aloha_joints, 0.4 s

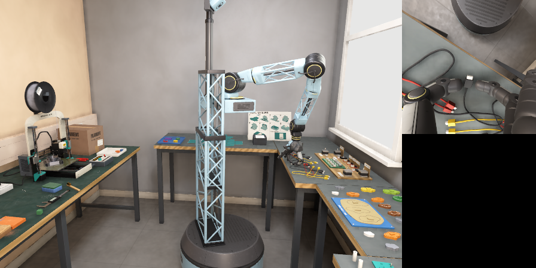R joints 41 74 32 123 68 -30 163, 502 -59 7, -1 5 -100, -20 98 5, 24, tips 0 -25 157, 30 122 159, 0 23 160, -30 125 156. Torso joints 738. Base. Camera -506 -1774 635, 19 96 -21, 98 -19 0
[0.717, 1.295, 0.550, 2.141, 1.190, -0.532, 2.843, 0.16, 0.000, -0.025, 0.157, 0.030, 0.122, 0.159, 0.000, 0.023, 0.160, -0.030, 0.125, 0.156, 0.738, 0.000, 0.000, 0.000]

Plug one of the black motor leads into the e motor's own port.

[0.719, 1.221, 0.568, 2.186, 1.257, -0.521, 2.813, 0.16, 0.000, -0.025, 0.158, 0.030, 0.125, 0.156, 0.000, 0.023, 0.160, -0.030, 0.125, 0.157, 0.738, 0.000, 0.000, 0.000]
